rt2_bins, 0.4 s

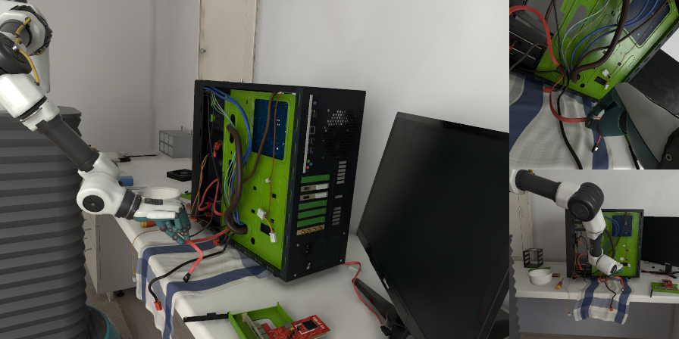R 302 -605 823, 48 -10 -87, 83 -27 48, 0, tips 16 38 126, 17 53 126, 6 45 63, -10 43 56, -22 42 51. Camera -17 -1414 1188, 52 83 -21, 85 -52 6

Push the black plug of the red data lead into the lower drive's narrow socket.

0 124 131 124 125 137 130 255 128 128 128 128 128 128 128 128 128 128 128 128 128 128 128
